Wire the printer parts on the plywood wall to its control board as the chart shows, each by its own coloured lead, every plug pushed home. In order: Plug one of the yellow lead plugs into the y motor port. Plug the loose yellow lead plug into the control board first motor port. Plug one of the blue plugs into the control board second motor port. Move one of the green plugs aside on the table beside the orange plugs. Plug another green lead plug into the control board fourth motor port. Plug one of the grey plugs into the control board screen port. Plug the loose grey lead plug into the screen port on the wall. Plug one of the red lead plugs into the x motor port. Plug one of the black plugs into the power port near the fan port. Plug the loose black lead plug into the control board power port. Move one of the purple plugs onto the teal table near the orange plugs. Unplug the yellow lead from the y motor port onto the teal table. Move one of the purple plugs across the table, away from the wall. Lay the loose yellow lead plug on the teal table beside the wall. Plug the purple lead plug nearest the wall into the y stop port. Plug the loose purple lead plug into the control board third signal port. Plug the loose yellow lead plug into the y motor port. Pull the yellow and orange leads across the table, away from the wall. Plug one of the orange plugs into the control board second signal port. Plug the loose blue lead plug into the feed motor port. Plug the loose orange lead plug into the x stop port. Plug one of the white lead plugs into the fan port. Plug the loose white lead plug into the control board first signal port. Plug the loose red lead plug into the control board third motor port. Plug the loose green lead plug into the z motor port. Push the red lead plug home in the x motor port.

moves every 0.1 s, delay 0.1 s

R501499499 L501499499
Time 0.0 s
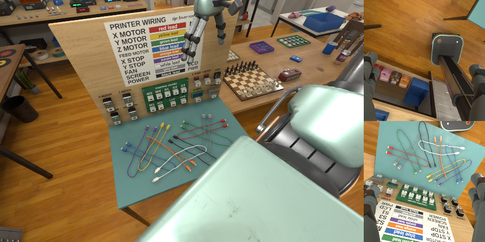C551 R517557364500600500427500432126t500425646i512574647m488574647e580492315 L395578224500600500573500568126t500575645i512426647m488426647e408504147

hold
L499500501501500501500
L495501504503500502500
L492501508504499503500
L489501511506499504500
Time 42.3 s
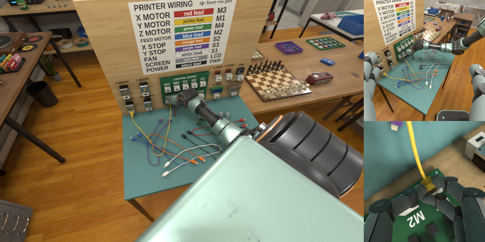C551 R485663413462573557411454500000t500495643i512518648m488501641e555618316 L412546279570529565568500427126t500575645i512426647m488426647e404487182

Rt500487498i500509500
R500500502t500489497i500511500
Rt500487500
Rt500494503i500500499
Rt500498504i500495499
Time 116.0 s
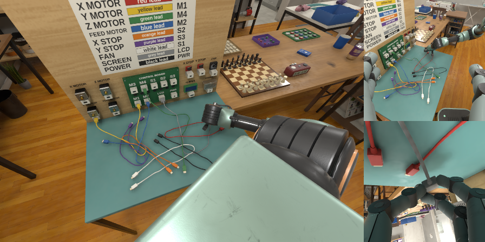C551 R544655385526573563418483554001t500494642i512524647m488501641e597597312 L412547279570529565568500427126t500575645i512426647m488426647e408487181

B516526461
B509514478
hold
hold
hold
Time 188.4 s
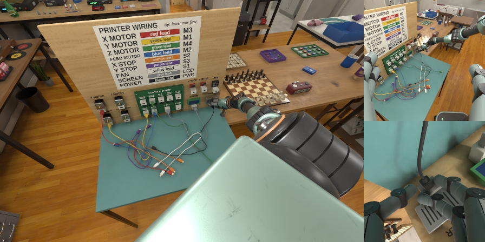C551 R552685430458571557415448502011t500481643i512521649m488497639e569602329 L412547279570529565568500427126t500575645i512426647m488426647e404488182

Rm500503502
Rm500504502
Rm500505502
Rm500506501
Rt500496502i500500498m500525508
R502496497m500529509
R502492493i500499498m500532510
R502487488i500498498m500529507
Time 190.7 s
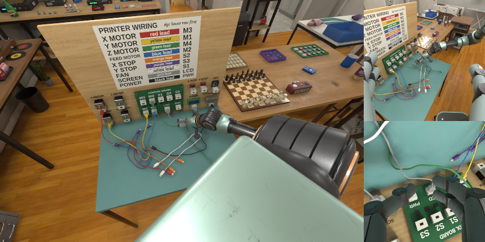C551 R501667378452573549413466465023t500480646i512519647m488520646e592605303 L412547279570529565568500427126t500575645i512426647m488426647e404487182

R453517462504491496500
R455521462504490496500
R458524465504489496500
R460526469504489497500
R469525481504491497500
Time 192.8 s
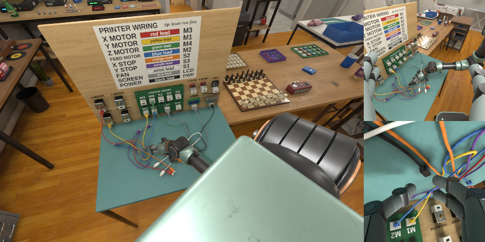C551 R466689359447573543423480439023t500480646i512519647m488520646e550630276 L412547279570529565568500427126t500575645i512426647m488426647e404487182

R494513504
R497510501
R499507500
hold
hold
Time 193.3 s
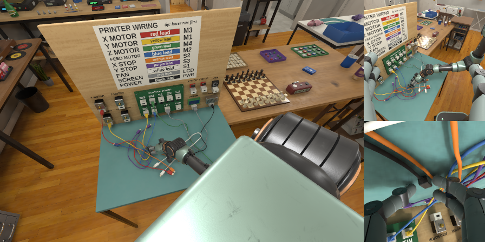C551 R463696361446573542425480437023t500480645i512519647m488520646e545630279 L412547279570529565568500427126t500575645i512426647m488426647e404487182

hold
Rt500504500i500496500m500496500
Rt500505500i500495500m500495500
Ri500495500
Rt500505500i500494500m500495500
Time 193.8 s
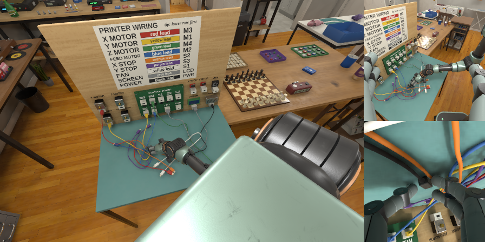C551 R463696361446573542425480437018t500483645i512518647m488517646e545630279 L412547279570529565568500427126t500575645i512426647m488426647e404487182

Rt500505500m500495500
Rt500505500i500493499m500495500
Rt500505500i500493499m500495500
Rt500499500i500497499m500495500
Rt500499500m500495500
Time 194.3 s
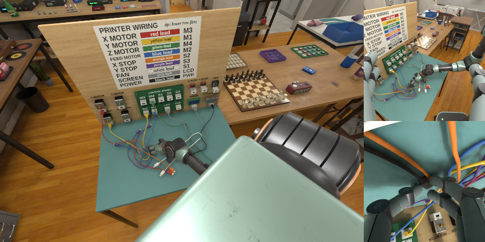C551 R462696361446573542425480437007t500489646i512515648m488511647e545630280 L412547279570529565568500427126t500575645i512426647m488426647e404487182

Rm500495500
Rm500495500
Rm500495500
Rt500501500i500498499m500497500
Rt500513495i500489496m500492496
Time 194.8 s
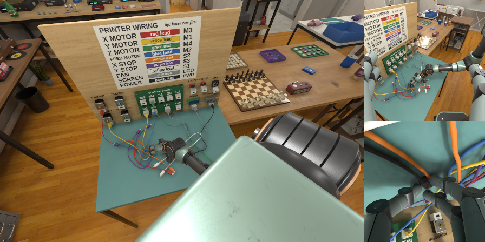C551 R462696361446573542425480437005t500487646i512515647m488504647e545630280 L412547279570529565568500427126t500575645i512426647m488426647e404487182

Rt500524488i500480492m500485491
Rt500530481i500473487m500479487
hold
Rt500525483i500472487m500483489
Rm500484490
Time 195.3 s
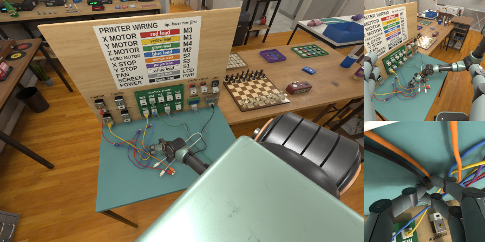C551 R462696361446573542425480437000t500494643i512516647m488497644e545630280 L412547279570529565568500427126t500575645i512426647m488426647e404487182

Rt500524484
hold
Rm500501497
Rm500503498
Rm500501497
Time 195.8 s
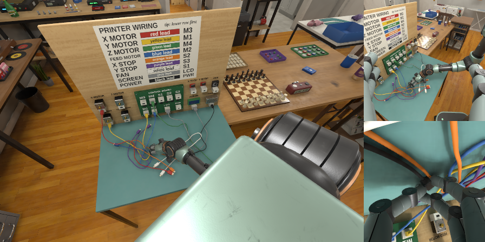C551 R463696361446573542425480437000t500495643i512516647m488498644e545630280 L412547279570529565568500427126t500575645i512426647m488426647e404487182

Rt500523486m500497496
hold
Rt500521487i500470486
hold
hold
hold
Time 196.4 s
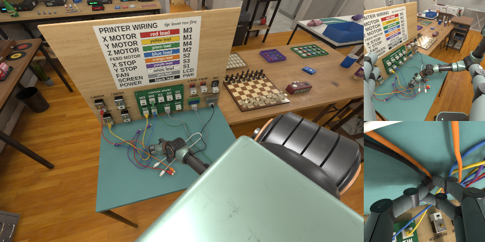C551 R463696361446573542425480437000t500497642i512518648m488503642e545630280 L412547279570529565568500427126t500575645i512426647m488426647e404487182

hold
R503490500497500501500
R506480501493500503500
R508475503490500505500
R510478503489499506500
R508486502492499504500
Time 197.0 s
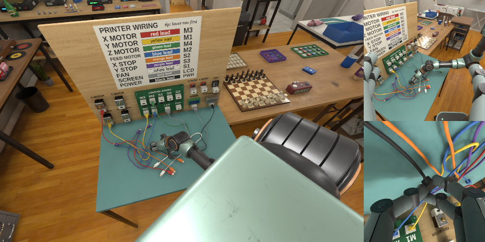C551 R465689361442574534426470440000t500498642i512518648m488503642e550630282 L412547279570529565568500427126t500575645i512426647m488426647e404487182

R503494500
hold
hold
hold
hold
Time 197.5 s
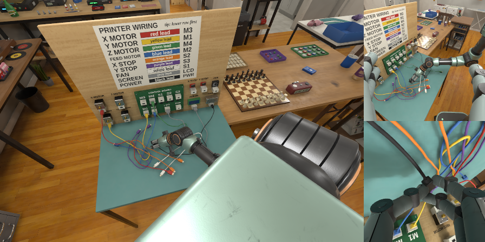C551 R466686361441574530427465441000t500498642i512518648m488503642e553629286 L412547279570529565568500427126t500575645i512426647m488426647e404487182

R508493502494500504500
R516486506488500507500
R528479511485499507500
R538476514485499507500
R547476519490499505500
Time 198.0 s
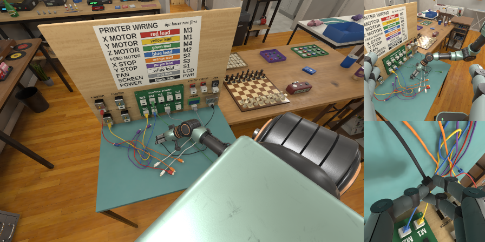C551 R474680364434573518431451448000t500498641i512518649m488503642e562625293 L412547279570529565568500427126t500575645i512426647m488426647e404487182

R553479523
R552486528
R549493533500501500500
R539501542500505500500
R527507548500511500500
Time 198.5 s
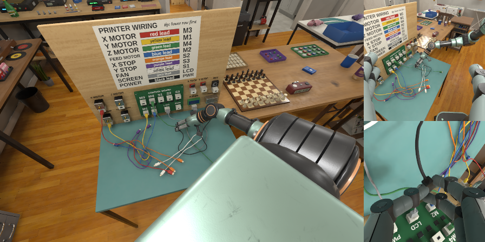C551 R501673382433572515431445453000t500498641i512518649m488503642e584606311 L412546279570529565568500427126t500575645i512426647m488426647e404487182

R511511548500523500500
R499512542501532500500
R492510535501534500500
R490506530501533500500
R491502523501526500500
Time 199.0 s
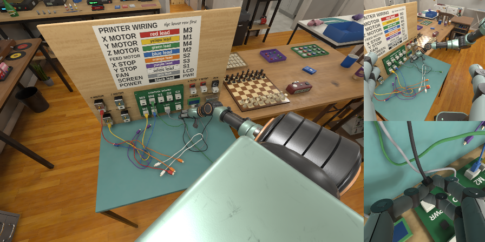C551 R503679403445572542418445487000t500498641i512518649m488503642e575612312 L412547279570529565568500427126t500575645i512426647m488426647e404487181

R492500516501519500500
R496499508501510500500
R499499502
hold
hold
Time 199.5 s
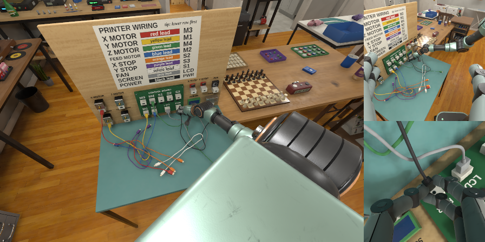C551 R501680409456572554417445506000t500498641i512518649m488503642e567616312 L412547279570529565568500427126t500575645i512426647m488426647e404487181

hold
hold
hold
R499499498
hold
hold
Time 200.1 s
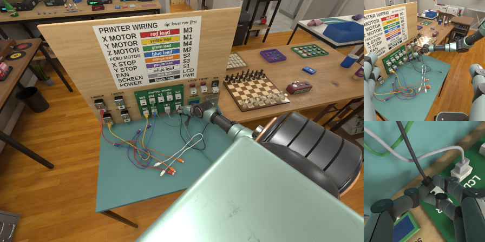C551 R501679409456572554417445506000t500498641i512518649m488503642e567616312 L412547279570529565568500427126t500575645i512426647m488426647e404487181

R501499499
hold
R501499501499499501500
R502499505498498502500
R502498509498498503500
R500498509499498502500
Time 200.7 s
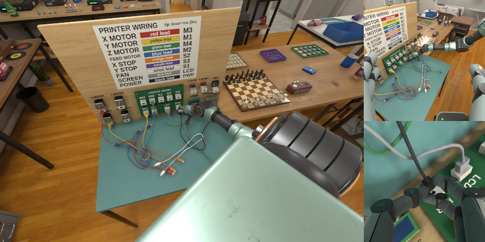C551 R501680410454572552418444505000t500498641i512518649m488503642e566616313 L412547279570529565568500427126t500575645i512426647m488426647e404487182

R499498508499498501500
R499499506
R499499505
R499499504
R499499505
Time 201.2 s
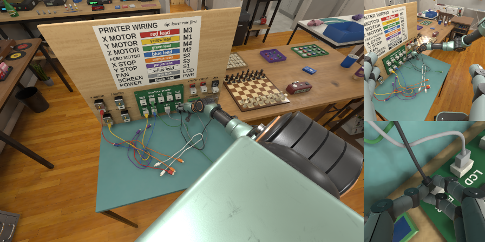C551 R500680414452572550418442504000t500498641i512518649m488503642e563615316 L412547279570529565568500427126t500575645i512426647m488426647e404487181

R499499507
R498499508
R498500509
R498500510
R498500511
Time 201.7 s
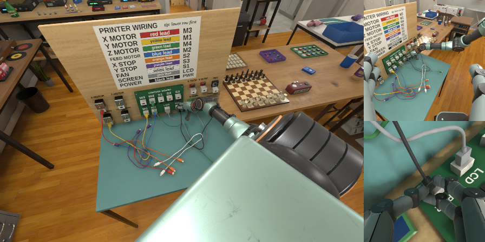C551 R500680417452572549418442504000t500498641i512518649m488503642e561615319 L412547279570529565568500427126t500575645i512426647m488426647e404488183

R498500510
Rm500491496
R499499508m500488494
R500499505m500485492
R501499503m500485492
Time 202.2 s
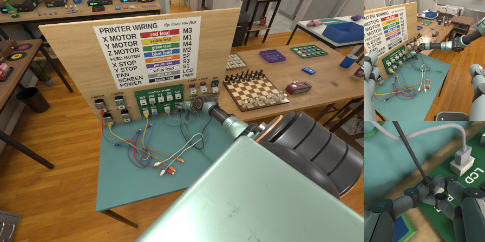C551 R499680417452572550418443504000t500498641i512518649m488501640e559615320 L412547279570529565568500427126t500575645i512426647m488426647e404488183

R500499502m500492496
Rm500496498
hold
hold
Rt500486502i500506500m500497498
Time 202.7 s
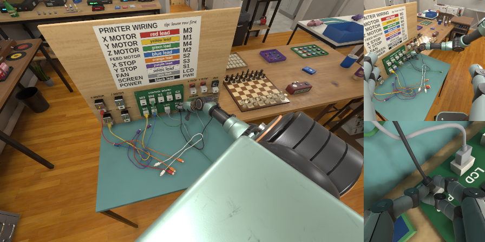C551 R500680417452572550418443504000t500498641i512518649m488501641e561615319 L412547279570529565568500427126t500575645i512426647m488426647e404487182

Rt500483502i500509500
Rt500483502i500511500
Rt500489502i500508500m500497499
Rt500499501i500499500
Rt500504500i500495500m500499501
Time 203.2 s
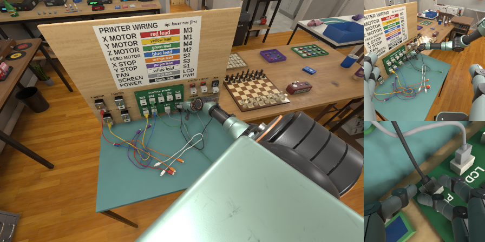C551 R500680417452572550418442504015t500480644i512528649m488497638e561615318 L412547279570529565568500427126t500575645i512426647m488426647e404487182

Ri500494501m500501502
Ri500496500m500502502
Rm500504502
Rt500501500m500505501
Rm500505501
Rm500506500
R501498498t500494502i500497498m500524508
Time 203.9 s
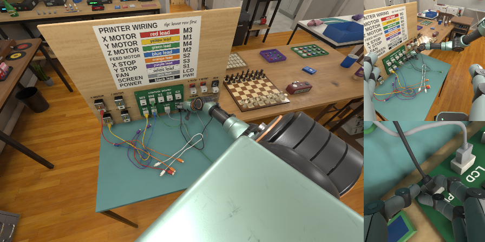C551 R500680417452572550418442504008t500485644i512522649m488498639e561615318 L412547279570529565568500427126t500575645i512426647m488426647e404487181

R502493492m500528509
R502487484m500531510
R496478475m500526507
R488472469m500506501
R475468469m500494499
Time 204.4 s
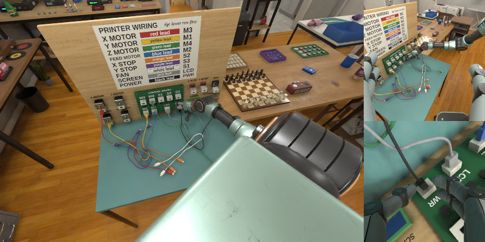C551 R499673409452572550418443504028t500479645i512519647m488530649e568614315 L412547279570529565568500427126t500575645i512426647m488426647e404487181

R463467473m500490498
R456467475m500492499
R456468477
R456468477
R460470478
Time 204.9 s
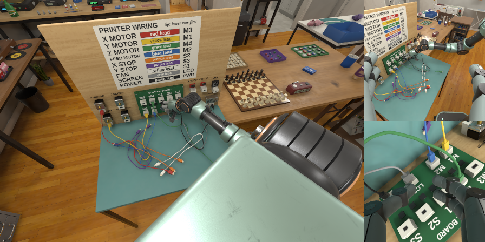C551 R477655395452572550418442504023t500479646i512519647m488520647e560620308 L412547279570529565568500427126t500575645i512426647m488426647e404487182

R469476482
R479483487
R488489493
hold
hold
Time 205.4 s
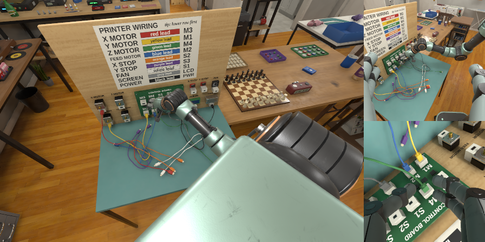C551 R466648389452572550418443504023t500479646i512519647m488520647e550624306 L412547279570529565568500427126t500575645i512426647m488426647e404487182

hold
hold
hold
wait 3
B501502499
B503510495
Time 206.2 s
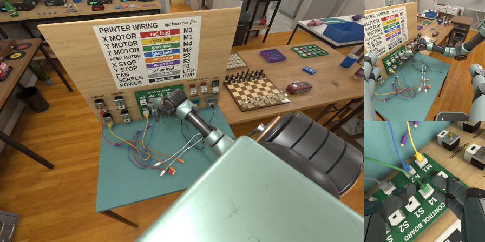C551 R466648389452572550418442504023t500479646i512519647m488520647e550624306 L412547279570529565568500427126t500575645i512426647m488426647e404487181

B506522490
B510535486
B513545482
R495498496 B515553478
B517559475
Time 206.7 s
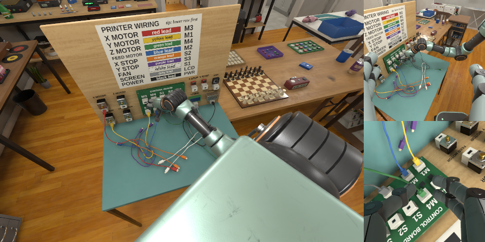C551 R465648389452572550418442504023t500479646i512519647m488520647e547624305 L411546279570529565568500427126t500575645i512426647m488426647e402488180

B519563473
B519563473
B518564473
B517560474
B516554477
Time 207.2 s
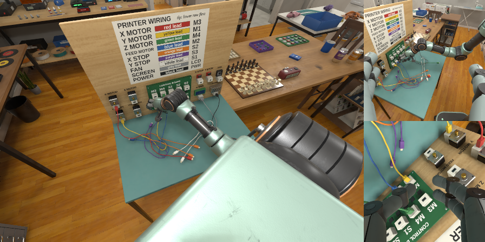C551 R466648389452572550418442504023t500479646i512519647m488520647e550624305 L412547279570529565568500427126t500575645i512426647m488426647e404487181

B514546480
B510537485
B507527489
B504514494
hold
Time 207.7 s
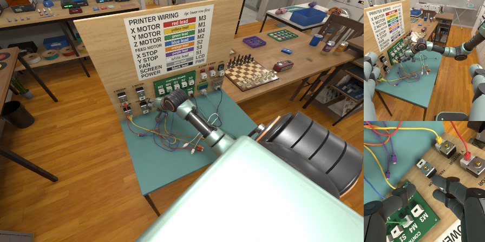C551 R467648390452572550418443504023t500479646i512519647m488520647e552624306 L412547279570529565568500427126t500575645i512426647m488426647e406487182

R504499501500500501500
hold
hold
hold
hold
